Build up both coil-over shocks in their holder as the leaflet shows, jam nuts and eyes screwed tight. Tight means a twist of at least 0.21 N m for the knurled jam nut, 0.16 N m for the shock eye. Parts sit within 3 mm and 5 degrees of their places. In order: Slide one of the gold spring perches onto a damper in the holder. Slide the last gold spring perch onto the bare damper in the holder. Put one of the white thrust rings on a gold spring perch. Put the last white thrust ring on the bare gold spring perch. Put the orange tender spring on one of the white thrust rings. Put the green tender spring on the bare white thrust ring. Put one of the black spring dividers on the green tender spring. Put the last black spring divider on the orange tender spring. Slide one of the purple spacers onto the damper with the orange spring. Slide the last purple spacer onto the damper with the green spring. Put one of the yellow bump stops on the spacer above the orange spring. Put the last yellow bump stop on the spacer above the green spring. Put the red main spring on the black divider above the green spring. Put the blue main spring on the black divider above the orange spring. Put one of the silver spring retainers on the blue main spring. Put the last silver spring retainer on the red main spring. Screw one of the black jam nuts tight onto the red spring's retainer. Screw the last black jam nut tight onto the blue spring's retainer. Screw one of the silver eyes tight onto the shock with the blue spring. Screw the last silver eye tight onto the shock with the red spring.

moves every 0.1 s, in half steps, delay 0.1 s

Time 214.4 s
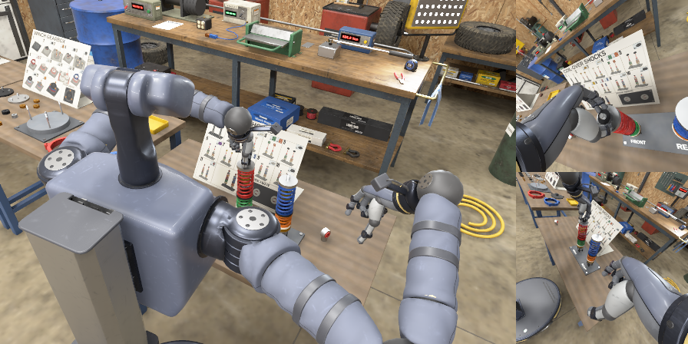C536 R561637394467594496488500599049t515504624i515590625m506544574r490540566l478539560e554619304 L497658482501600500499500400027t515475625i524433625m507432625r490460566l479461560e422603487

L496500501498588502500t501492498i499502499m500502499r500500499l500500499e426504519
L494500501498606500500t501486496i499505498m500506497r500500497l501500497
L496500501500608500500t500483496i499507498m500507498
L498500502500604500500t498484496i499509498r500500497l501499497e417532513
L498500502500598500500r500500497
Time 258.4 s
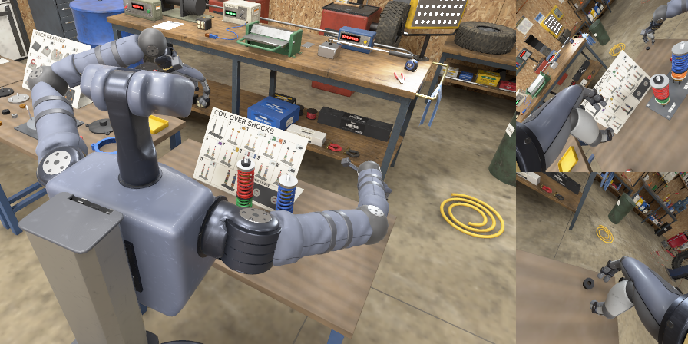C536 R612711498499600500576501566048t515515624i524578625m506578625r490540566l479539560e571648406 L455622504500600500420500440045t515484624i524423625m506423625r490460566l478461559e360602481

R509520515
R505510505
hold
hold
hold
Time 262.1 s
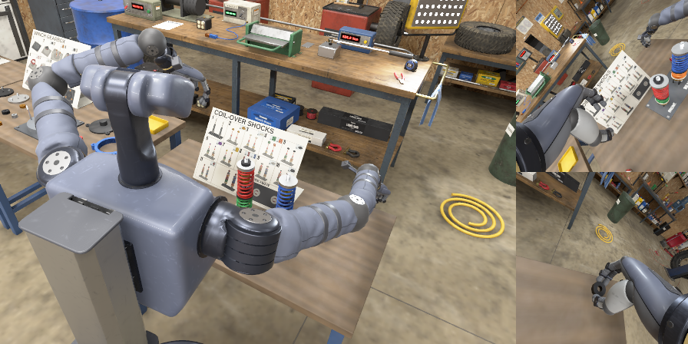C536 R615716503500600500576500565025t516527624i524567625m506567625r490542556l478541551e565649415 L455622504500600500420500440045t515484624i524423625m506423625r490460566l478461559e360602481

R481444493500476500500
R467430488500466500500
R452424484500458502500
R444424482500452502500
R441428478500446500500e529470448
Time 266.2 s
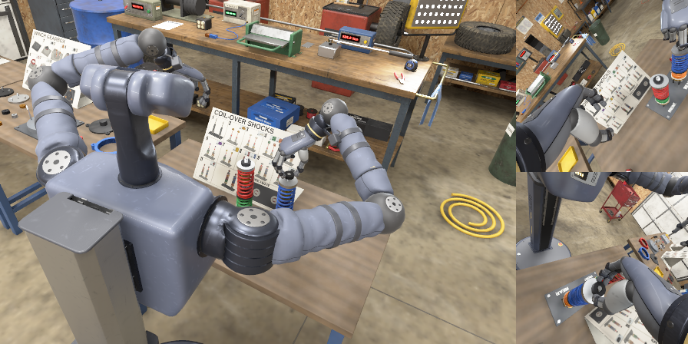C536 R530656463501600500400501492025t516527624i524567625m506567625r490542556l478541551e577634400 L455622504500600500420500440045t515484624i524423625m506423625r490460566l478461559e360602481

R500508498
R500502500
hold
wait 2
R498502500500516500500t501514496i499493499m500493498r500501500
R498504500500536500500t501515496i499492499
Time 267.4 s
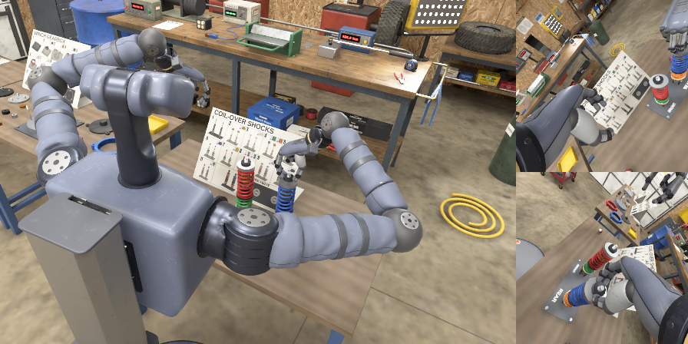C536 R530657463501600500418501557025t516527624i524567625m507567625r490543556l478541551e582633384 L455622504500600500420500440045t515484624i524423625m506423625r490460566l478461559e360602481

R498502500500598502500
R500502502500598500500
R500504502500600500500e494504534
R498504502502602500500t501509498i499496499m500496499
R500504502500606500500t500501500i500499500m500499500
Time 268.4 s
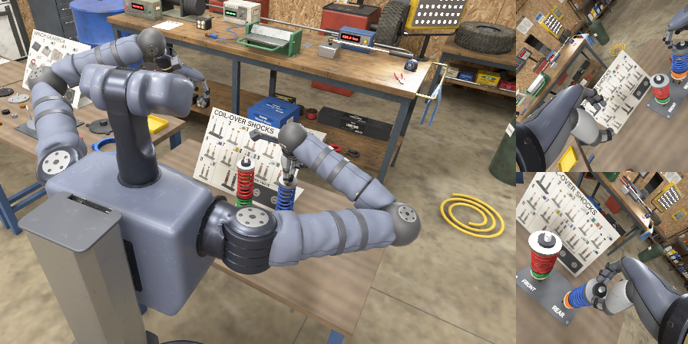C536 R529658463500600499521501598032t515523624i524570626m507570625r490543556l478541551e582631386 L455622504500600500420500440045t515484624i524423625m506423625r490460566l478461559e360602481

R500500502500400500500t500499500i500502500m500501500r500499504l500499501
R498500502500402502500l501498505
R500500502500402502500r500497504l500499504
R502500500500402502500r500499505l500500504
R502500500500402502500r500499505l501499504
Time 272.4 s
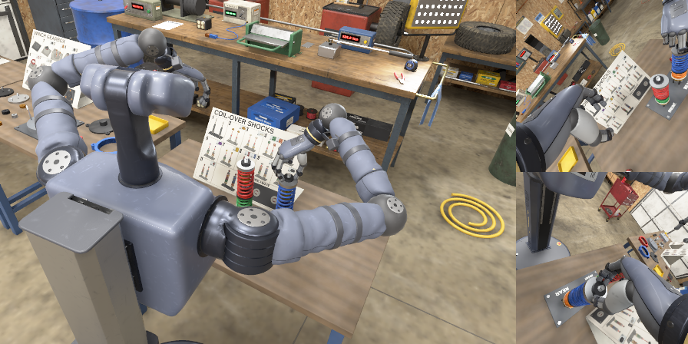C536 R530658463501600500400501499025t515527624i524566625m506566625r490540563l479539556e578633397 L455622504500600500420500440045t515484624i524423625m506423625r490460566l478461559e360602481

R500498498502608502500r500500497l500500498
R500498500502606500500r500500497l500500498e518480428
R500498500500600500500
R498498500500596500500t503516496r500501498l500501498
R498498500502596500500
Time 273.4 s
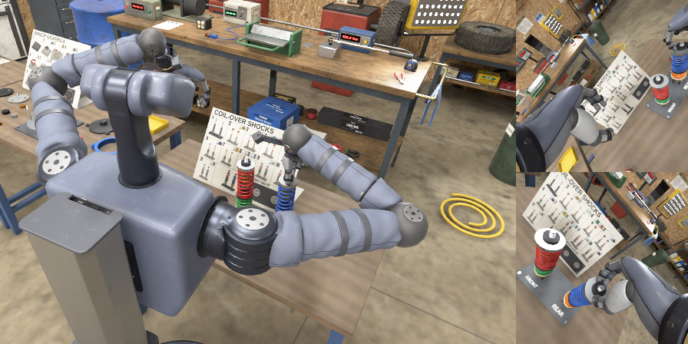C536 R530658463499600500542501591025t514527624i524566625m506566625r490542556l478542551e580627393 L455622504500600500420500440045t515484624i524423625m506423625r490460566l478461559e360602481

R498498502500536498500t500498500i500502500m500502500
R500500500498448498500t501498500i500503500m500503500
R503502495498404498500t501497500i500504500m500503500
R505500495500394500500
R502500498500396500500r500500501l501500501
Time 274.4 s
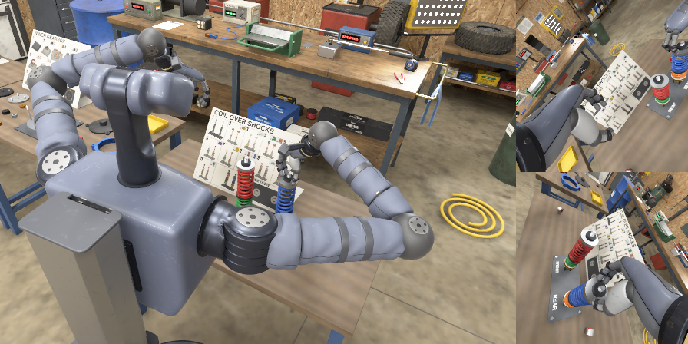C536 R530658463501600500445501584036t514521624i524571625m506572625r490540561l479540556e583629378 L455622504501600500420500440045t515484624i524423625m506423625r490460566l478461559e360602481

R498500502500394500500t501505500i499496500m500495500r500500505l500499503
R498500500500390500500t500505500
R498500500498410500500t500505500m500495500
R500500500498492500500t500499500i500497500
R500500500500572498500t499505499i500499500l500500499
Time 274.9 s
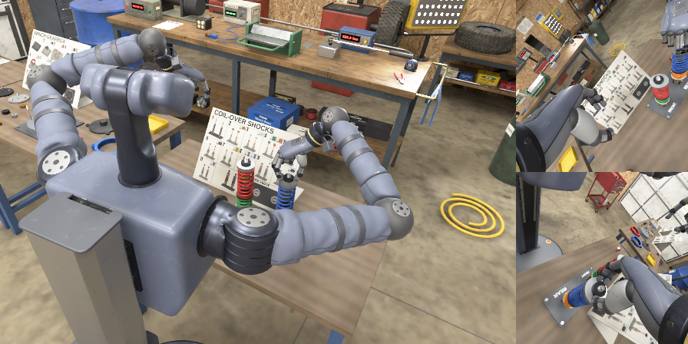C536 R530658463500600500400500504028t516525625i523568625m506567625r490540566l479539560e579632395 L455622504500600500420500440045t515484624i524423625m506423625r490460566l478461559e360601481

R501500496500604498500t500512497i500497499m500496498r500500497l501500498
R501498496500608500500t502518495i499494498m499494497l501500497e519480423
R500500498502604502500t504515496i499493498m499492497r500500497
R498498500502598500500t504515496i499491498m500491497r500500497l501500497
R498498500502596500500r500500497
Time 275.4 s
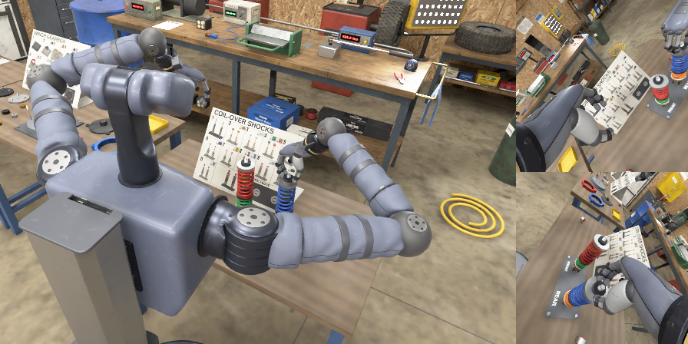C536 R530659463501600499437501578025t514528624i524568625m506566625r490540563l479539557e583629379 L455622504500600500420500440045t515484624i524423625m506423625r490460566l478461559e360601481

R498498500502596500500r500500497l501501498
R498498500500598500500r500500497l500500498
R496498501500602500500
R496498501500606498500t502508498i499496499m500496498r500500499l500500499
R498498502500608498500t500501500i500499500m500499500r500500501l500500501e468484607
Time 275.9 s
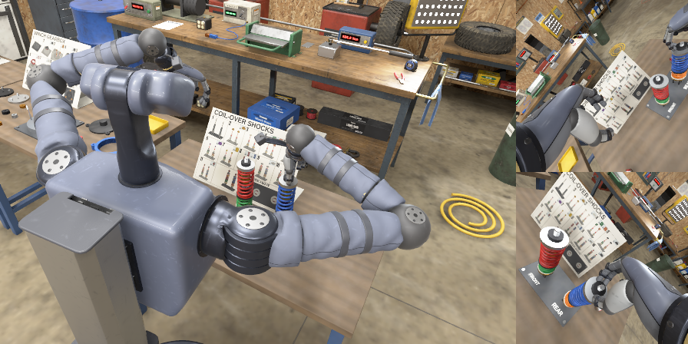C536 R530659463499600499525501597025t515527624i524567625m507566625r490540559l479539553e582627385 L455622504500600500420500440045t515484624i524423625m506423625r490460566l478461559e360601481

R498498502502568498500t500499500i500501500m500501500
R498498500502482498500t501498500i500503500m500503500e503492483
R500500498500418498500t502498500i500504500m500503500
R503500495500396498500i500502500m500502500
R502500498500394500500
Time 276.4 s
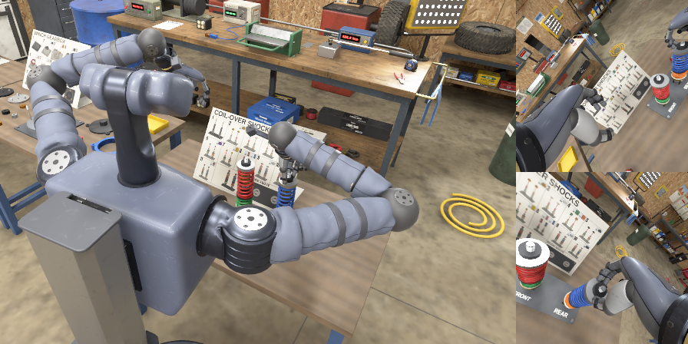C536 R529659463500600499543501590031t515524624i524570625m507569625r490540560l479539554e581625390 L455622504501600500420500440045t515484624i524423625m506423625r490460566l478461559e360601481

R500500502500400500500t500499500m500502500r500500501
R501500504500404500500l501500501
R500500502500404502500r500500501
R500500500500404502500i500501500r500500501l500500501e498506513
R502500500500400502500r500500502l500500502
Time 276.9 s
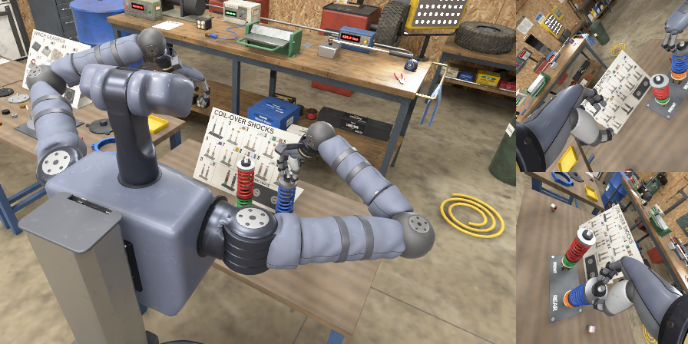C536 R530658463501600499451501587034t515523624i524571625m507571625r491540561l479539555e583628378 L455622504501600500420500440045t515484624i524423625m506423625r490460566l478461559e360601481

R502500500500394500500t500501500i500500501m500499500r499501505l500500504
R498500502500392500500t500504500i500496500m500496500
R498500502500392500500m500496500
R498500500500422500500t500504500i500495500m500496500r500500501
R500500498500466500500i500499500m500499500
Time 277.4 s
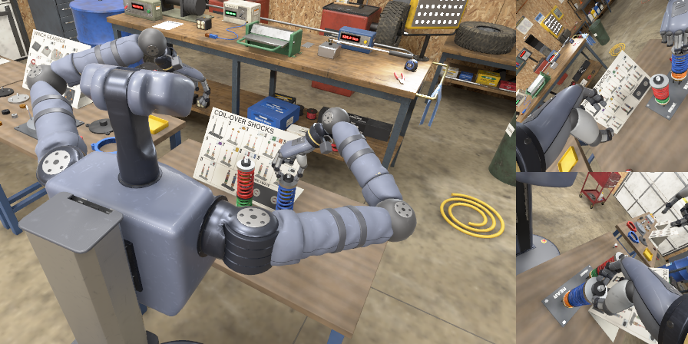C536 R530658463500600500400500507029t515525624i524568625m507568625r490540566l479539559e579632394 L455622504500600500420500440045t515484624i524423625m506423625r490460566l478461559e360601481

Rt500510498i499496499m499497499r500500497l500500498
Rt501516496i499494498m499495498l501500497
R500500500500502498500i499494498m500494497r500500497
R498500500500534498500t501516495i499492498m500492497r500500497l501501497e513490469
R498500500500578500500
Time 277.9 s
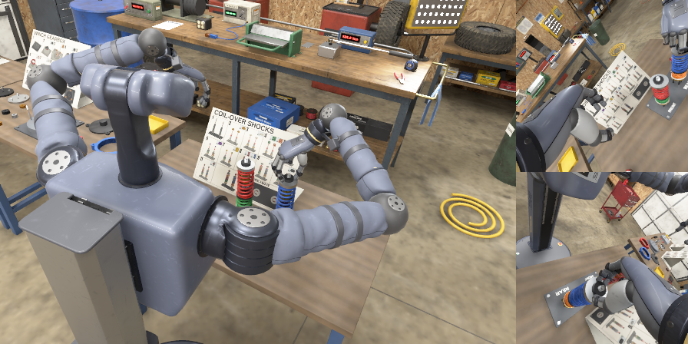C536 R530658463500600500400500492025t515527624i524567625m506567624r490540563l479539557e578632398 L455622504500600500420500440045t515484624i524423625m506423625r490460566l478461559e360601481

R500500498500604500500m500493498r500500497l500500498
R500500500500610500500r500501497l500500498
R500500500500604500500
R500500500502598500500r500501497l500501498
R500500500502596500500e502480479
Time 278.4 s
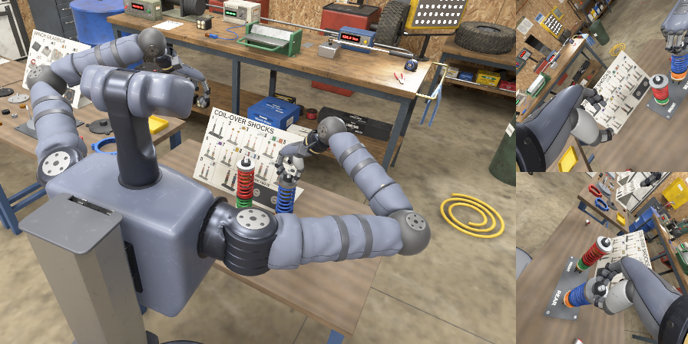C536 R530659463501600499432501573024t514527624i524566625m506566624r490541559l479540553e583629380 L455622504500600500420500440045t515484624i524423625m506423625r490460566l478461559e360601481

R500500500500596502500 L500500500
R500500502500598502500t503516496r500501499l500501499
R500500502500600500500
R500498502500604500500t502512497i499494498m500494498
R500500502500608500500t501504499i500498499m500498499
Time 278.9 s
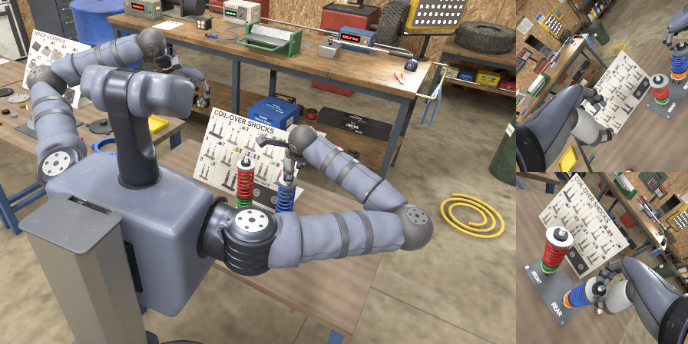C536 R530659463500600500517500599024t514527624i524566625m506566625r490542556l478541551e583626383 L455622504500600500420500440045t515484624i524423625m506423625r490460566l478461559e360601481

R500498502500594498500t500499500i500501500m500501500r500499500l500499501e468486595
R500500500498518498500t500498500i500502500m500502500
R500500500498436498500t500498500i500504500m500504500e522502439
R501502496498400500500
R503500495500394500500t500499500
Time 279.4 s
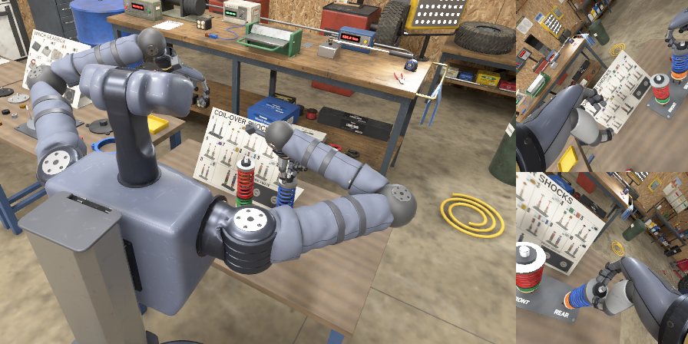C536 R529659464500600499550500587030t514524624i524568625m506569625r490541557l478541552e580624392 L454623505501600500420500440045t515484624i524423625m506423625r490460566l478461559e360601481

R502500500500398500500
R498500502500402502500r500500502l501500501
R498500502500402502500t500499500i500501500e504504477
R500500502500404502500i500501501l500500502
R502500500500402502500r500500502
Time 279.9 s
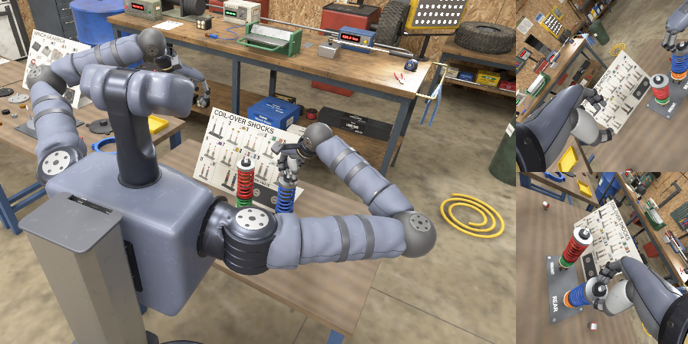C536 R530659463501600499458501591033t514523624i524570625m506571625r490541558l478541553e583627377 L455622504500600500420500440045t515484624i524423625m506423625r490460566l478461559e360601481

R500502500500396502500l500499501
R500502502498392502500t501504500i499495500m500496500r500499507l501499506
R498502502498390500500m500496501
R498502500500424500500t501504501i500495500m500496501
R500502500500510500500t500501500i500499500m500501500l500500501e503496491
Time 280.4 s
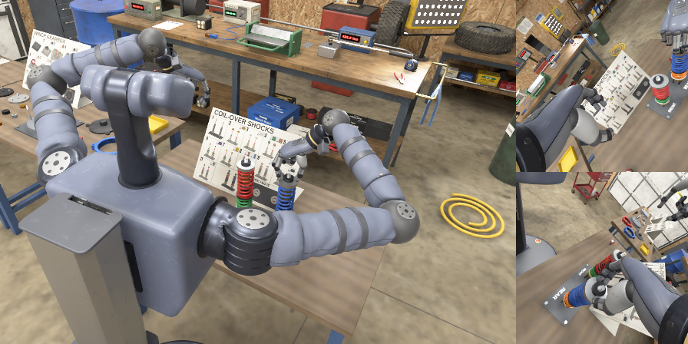C536 R530658463500600500401500514029t515525624i523568625m506568625r490540565l479539559e580631392 L455622504500600500420500440045t515484624i524423625m506423625r490460566l478461559e360601481

R502502498500582498500t500508498i500497499m500498498r500500499l500500499e521486433
R501502496500608498500t501515496i499494498m500495498r500500497l500500497
R502502498500608500500t503516496i499492498m500494498l501500497
R500502502500600502500t504515496i498490498m500492498r500500497
R498500502502596500500r500500497l501501498
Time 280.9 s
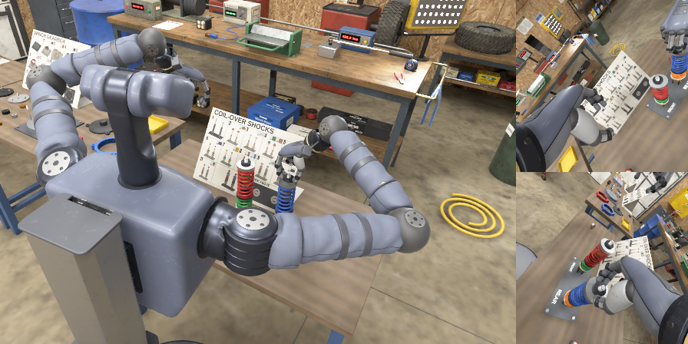C536 R530658463501600499426501567025t513527624i524567625m506567625r490540563l479539557e583628381 L455622504500600500420500440045t515484624i524423625m506423625r490460566l478461559e360601481

R500500500502594500500t504516496l500500498
R500502500500592500500r500500497l500500498
R500502500500596500500t504516496l500500498
R500502500500600500500t504514497i499492498m499494498r500501497l500501498
R500502500500604498500t502508498i499496499m500497499r500500499l500500499
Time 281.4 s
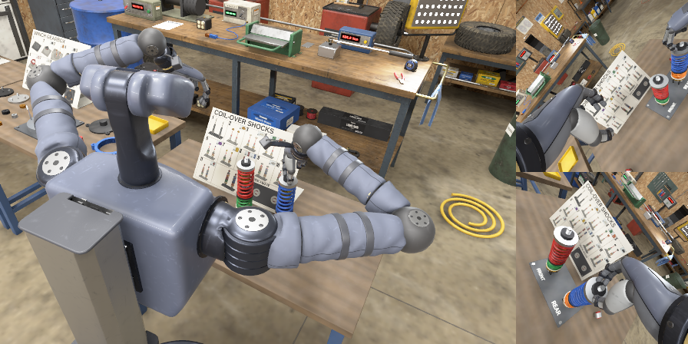C536 R530659463500600499506501600025t514527624i524566625m506566625r491540559l479540554e583626381 L455622504500600500420500440045t515484624i524423625m506423625r490460566l478461559e360601481

R498502500498608498500t500501500i500499500m500499500r500500501l500500501e466480608
R498500500500568498500t499499500i500501500m501501500e475466567
R500502500500482498500t500497500i500503500m500502500
R500502498498416498500t501497500i500504500m500504500
R503502495498396500500t501497500i500504500
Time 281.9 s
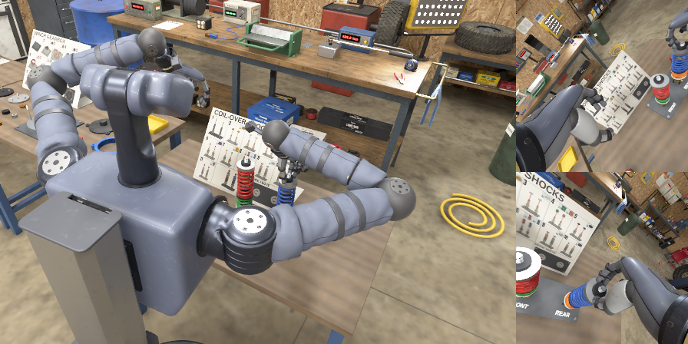C536 R529659464500600500559500581029t513524624i524567625m507568625r491540560l479540554e579621394 L454623505501600500420500440045t515484624i524423625m506423625r490460566l478461559e360601481

R502502498500396500500i500503500m500503500
R500502502500402500500i500502500m500501500
R498502502500406502500i500502500
R500502502500408502500
R502502500500408502500
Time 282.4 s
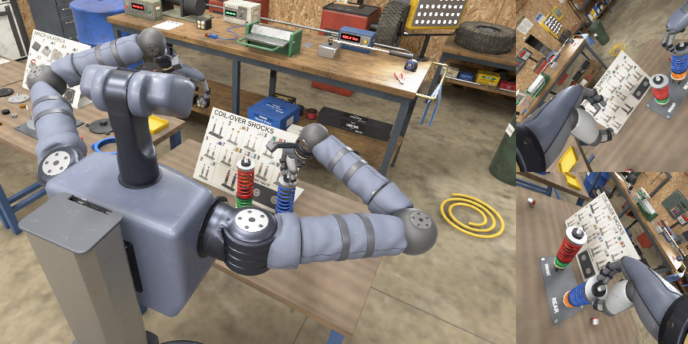C536 R530658463501600499462501592036t514521624i524572625m506571625r491540560l479540554e583626377 L455622504501600500420500440045t515484624i524423625m506423625r490460566l478461559e360601481

R502502500500404502500
R500502500500400500500
R498502502500396500500t501505500i500496500m500495500r499500506l500499506e484506572
R498502500498392500500i500495500
R500502500498410500500t500505500i500495500m500495500
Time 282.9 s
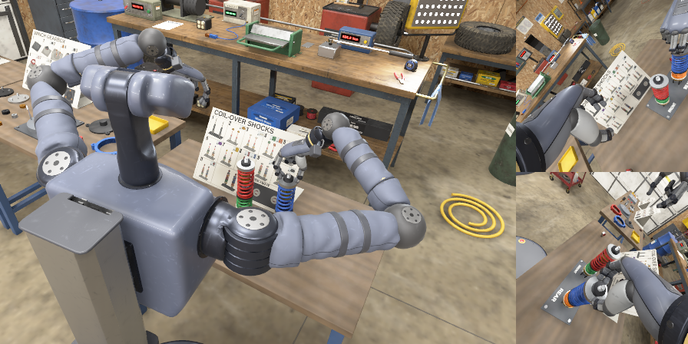C536 R530658463500600501406500533034t515522624i524572625m506570625r490540561l479540556e581629387 L455622504500600500420500440045t515484624i524423625m506423625r490460566l478461559e360602481

R500502500500454500500t500499500i500495500
Rt499505499i500499500m500498499l501500499
Rt499512497i499497499m500496498r500500497l501500497
Rt500518495i499494498m500493497
R500502500498520500500r500500497l501500497
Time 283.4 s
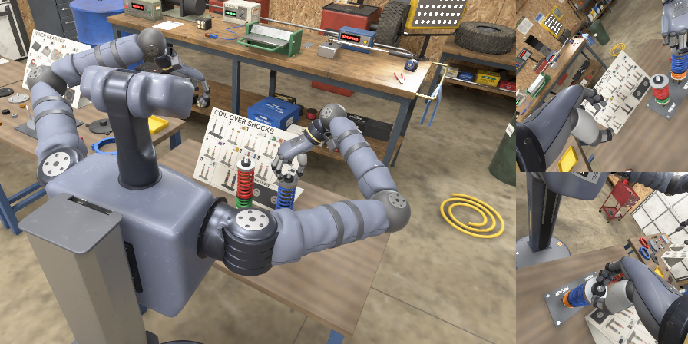C536 R530658463500600501400500492026t516526624i524567625m506566625r490540565l479539559e578630397 L455622504500600500420500440045t515484624i524423625m506423625r490460566l478461559e360602481

R498502500500564498500i499493498m500491497r500500497
R500502498500598498500l501500498e524486420
R500502500500606500500i499494499r500500497l500500498
R500502500502604502500
R500502500502600502500r500501497l500500498
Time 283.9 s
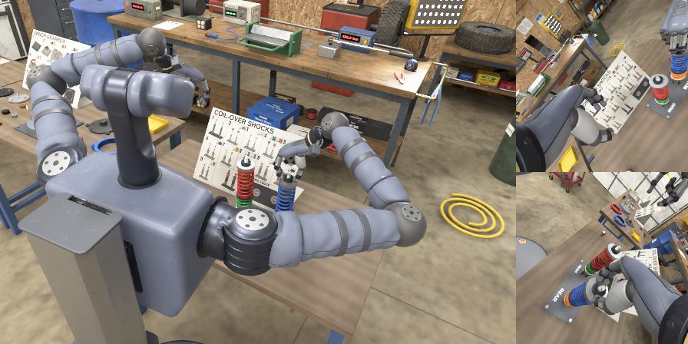C536 R530659463501600499414501552024t514527624i524566625m507566625r490540560l479539555e582628384 L455622504500600500420500440045t515484624i524423625m506423625r490460566l478461559e360601481

R500502500500594500500
R500502502500592500500t504516496l500501498
R500502502502594500500
R500502500500596500500r500501499l500501499
R500502500500602500500
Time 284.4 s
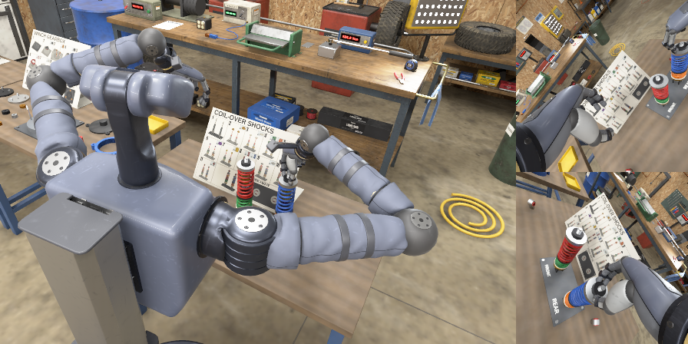C536 R530659463500600500487500599024t514527624i524566625m507566625r490541557l478540552e583625378 L455622504500600500420500440045t515484624i524423625m506423625r490460566l478461559e360601481

R500502502500606498500t502509498i499497499m500495498
R500502500500608498500t500501500i500499500m500499500r500499500e466478606
R500500500500570498500t500499500i500501500m500501500e475468567
R500502500500482498500t500497500i500503500m500502500
R502502498500418500500t501497500i500504500m500504500
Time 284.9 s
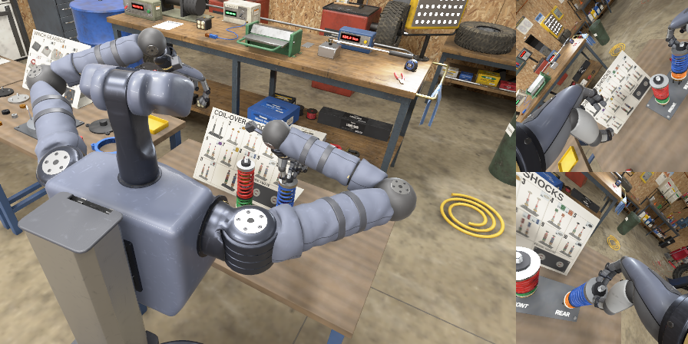C536 R530659463500600500568500574027t513525624i524566625m507567625r490541557l478541552e578620397 L455622504500600500420500440045t515484624i524423625m506423625r490460566l478461559e360601481

R503502495500396500500t500497500i500504500
R502502498500396500500i500503500m500503500
R498502502500402500500
R498502502500406502500
R500502502500408502500
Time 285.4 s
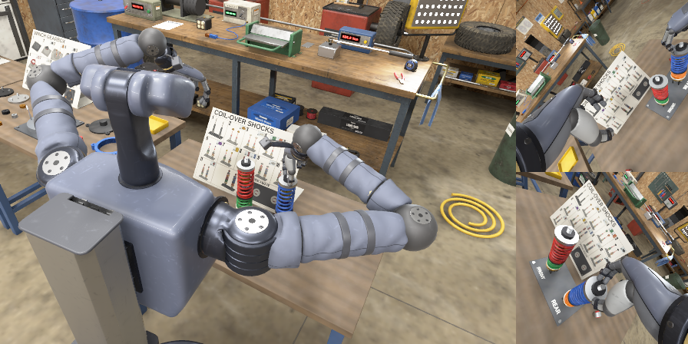C536 R530659463501600499487501599035t514522624i524571625m507571625r490540557l478541552e583624378 L455622504500600500420500440045t515484624i524423625m506423625r490460566l478461559e360601481

R502502500500408502500
R502502500500404502500
R500502500500398502500
R498502500500394500500t501505500i500497500m500496500r500500509l501498508e484508572
R498502502500392500500
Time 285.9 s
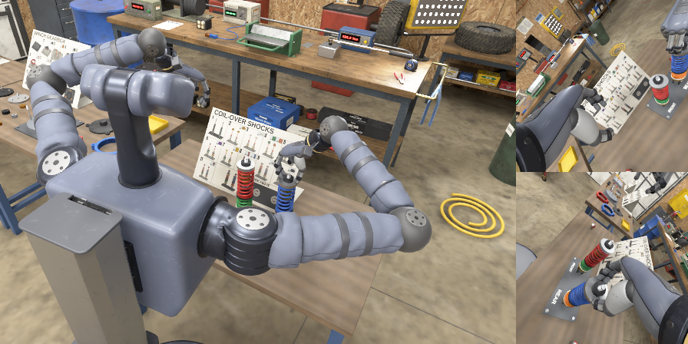C536 R530659463500600500414500551035t514522624i524572625m507572625r490540557l478541552e582628383 L455622504500600500420500440045t515484624i524423625m506423625r490460566l478461559e360601481

R498502500500432500500t501500500i500496500m500496500
R498502500498520500500i500497500m500497500
R502502498498584500500t500502499i500501500m499500500
R501502496500604500500t501510498i499499499m500498499r500500499l500501499e522486417
R502502498502604500500t501515497i499496499m500495498r500500497l500500497
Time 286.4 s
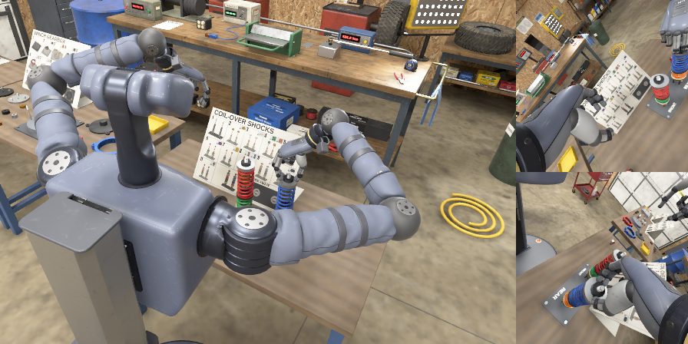C536 R530659463501600499406501534029t515523624i524567625m506567625r490540566l479539560e581629388 L455622504500600500420500440045t515484624i524423625m506423625r490460566l478461559e360601481

R500500502502600500500t501516497i499494499m500492498l501500497
R500500502500594500500t502514497i499494499m499491497r500500497l501500497
R500500502500592500500t502515496i499494499m499491497r500500497
R500500502502592500500r500500497l500500498
R500502502502596500500r500500497l500500498e495502541
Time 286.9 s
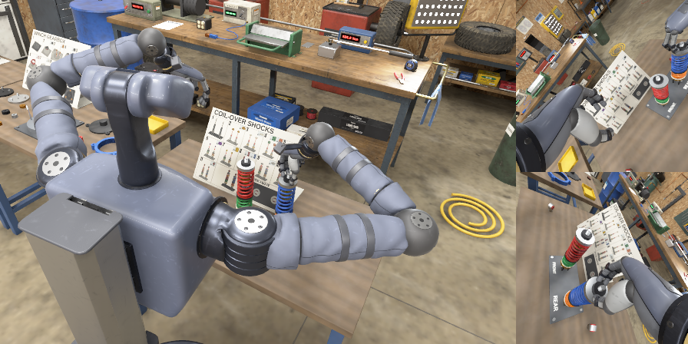C536 R530659463501600499470501596025t515527624i523566625m506567625r490540561l479539556e584624377 L455622504500600500420500440045t515484624i524423625m506423625r490460566l478461559e360602481

R500502502500604500500
R500502502500610500500t501507498i500497499m500496498r500500499
R500502502500610500500t500499500i500499500m500499500r500500501l500500501e469476601
R500500502500560500500t500499500i500502500m500502500e478466557
R500500500500472498500t501498500i500503500m500503500r500500501
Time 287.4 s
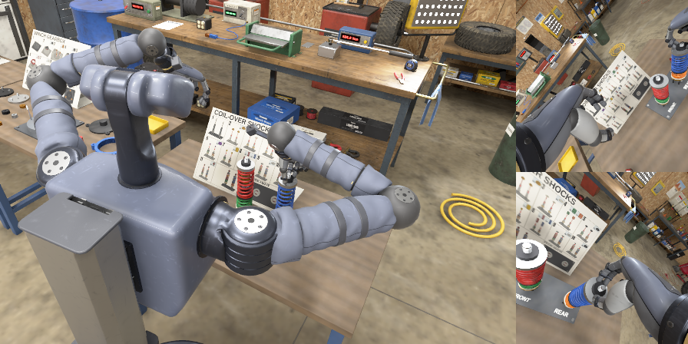C536 R530659463499600500563501578026t514526624i524566625m506567625r491540559l479539554e579622396 L455622504500600500420500440045t515484624i524423625m506423625r490460566l478461559e360601481

R502502498498412498500t501498500i500504500m500503500
R503502495500394500500i500502500m500502500
R502502498500396502500t500499500
R500502500500402500500
R498502502500406500500
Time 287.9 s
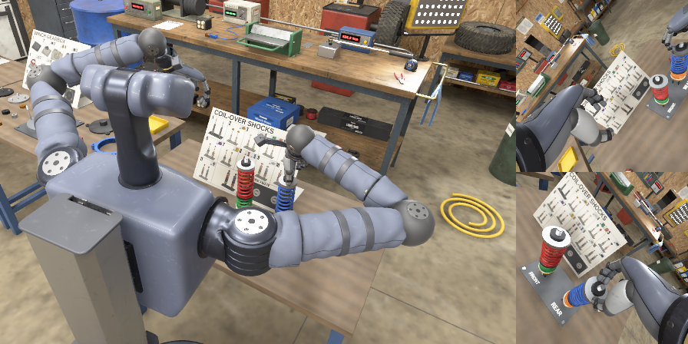C536 R530659463500600499503501600033t515523624i524570625m506571625r491540560l479539555e583623380 L455622504500600500420500440045t515484624i524423625m506423625r490460566l478461559e360601481

R498502502500408502500
R500502500500406502500
R502502500500402502500
R500502500498398502500
R498502500498394502500t500504501i500497501m500496501r499500506l500500505
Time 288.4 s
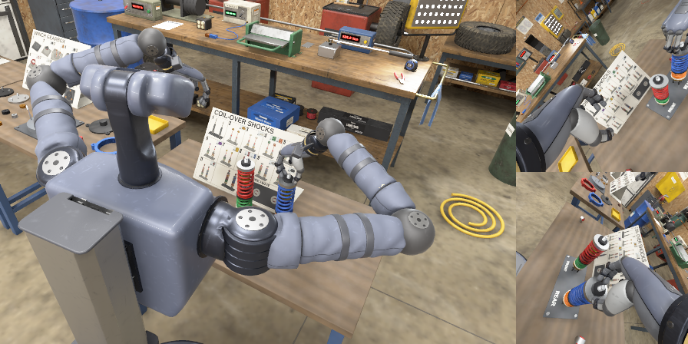C536 R530659463501600500424501565033t515523624i523570625m506571625r491540560l479539555e583627380 L455622504500600500420500440045t515484624i524423625m506423625r490460566l478461559e360601481

R498502500500392502500e475506588
R498502500500414500500t500504500i500497500m501496500
R498502500498458500500t500503499i500499500m500499499
R500502500t499510497i500497499m500497498r500501498l501500498
R500502500500498502500t499517495i499495498m500494497r500500497
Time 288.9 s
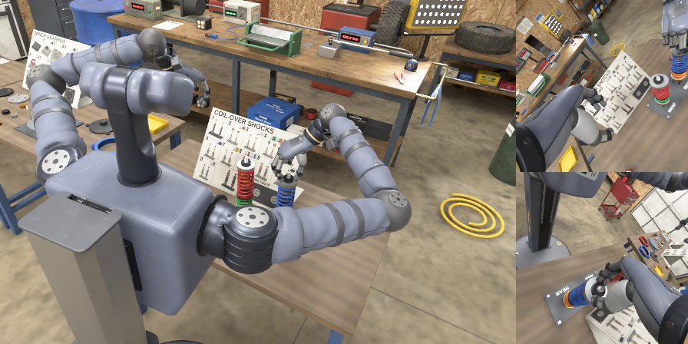C536 R530658463501600500400501493027t517525625i523567625m506567625r490540566l478539559e578629397 L455622504500600500420500440045t515484624i524423625m506423625r490460566l478461559e360601481

Ri499494498l501500497
Rt499516496i499493499m500492498r500500497
R498500500500524500500r500500497l501500497
R498502500500570500500r500500497
R500502500500598500500r500501497l500500498
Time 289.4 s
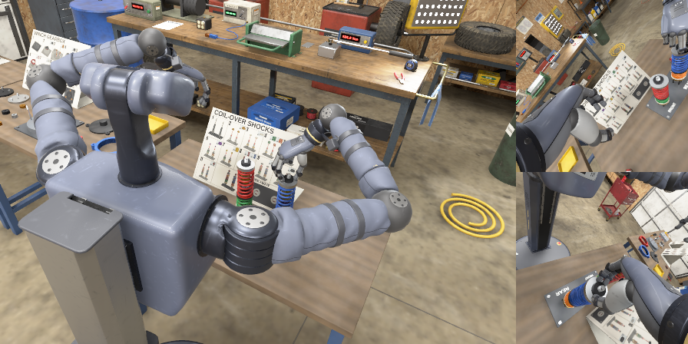C536 R530659463501600500400501500025t516527624i523566625m506567625r490540562l479539556e579629395 L455622504500600500420500440045t515484624i524423625m506423625r490460566l478461559e360601481

R500502502502606500500i499495499r500501497l500500498e520482421
R500502502502604500500t502512497i500497499m500494498l500501498
R500502502502598502500r500501498
R500502502500594502500t502510497i499498499r500501498l500501499
R500502502500592500500t503513497i499497499l500501499
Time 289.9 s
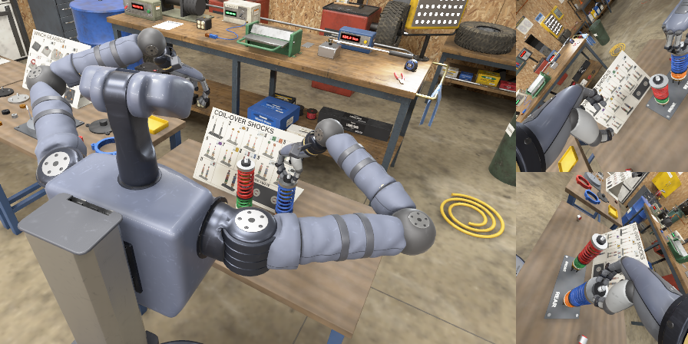C536 R530659463501600500441501581025t514527624i524566625m506567625r490541558l479540552e583626377 L455622504500600500420500440045t515484624i524423625m506423625r490460566l478461559e360602481

R500502502500592500500t503514497i499496499m499493498r500501499
R500502502500596500500t503516496i499495499m499492498l500501499e494500546
R500502502500604500500
R502502502500610500500t501507498i499497499m500496498
R500502502500610500500t500499500i500500499m501500500l500499501e464476606
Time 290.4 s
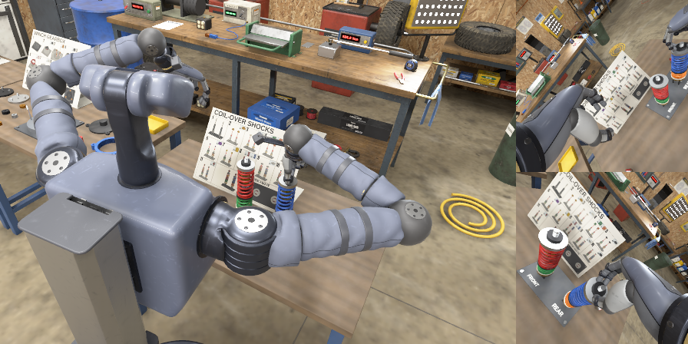C536 R529659463500600499528501596025t515527624i524566625m506567625r490542556l478542551e582624386 L455622504500600500420500440045t515484624i524423625m506423625r490460566l478461559e360601481

R500500502500552498500t500498500i500502500m501502500e482472550
R500502500498462498500t501497500i500503500m500503500
R501502496498410500500t501497500i500504501m500504500r500499500
R503502495500396500500i500502500
R504502497500396500500i500501500
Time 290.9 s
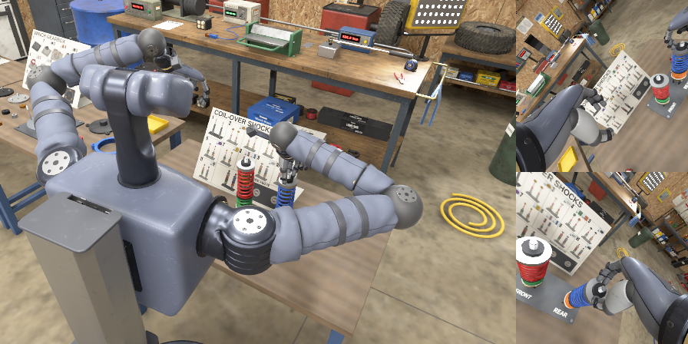C536 R529659463500600499540501592032t515524624i524570625m506570625r490542556l478541552e581622388 L455622504501600500420500440045t515484624i524423625m506423625r490460566l478461559e360601481

R500502502500402500500
R498502502500406502500
R498502500500406502500
R500502500500408502500
R500502500500404502500
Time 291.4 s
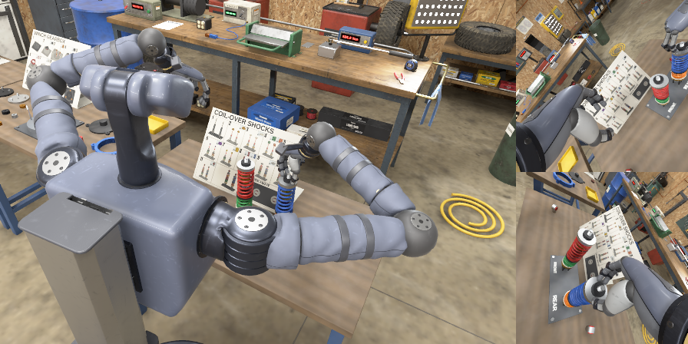C536 R530659463501600500450501587034t515522624i524570625m506572625r490541556l478541552e584626377 L455622504501600500420500440045t515484624i524423625m506423625r490460566l478461559e360601481

R500502500498398500500t500501500i500501500r500500502l501500502
R498502502498394500500t500505500i500497500m500496500r500499510l501498508e482508578
R498502500498390502500
R498502500498446502500t500505500m500496500
R498502500500536500500t500499500i500497500m500501500
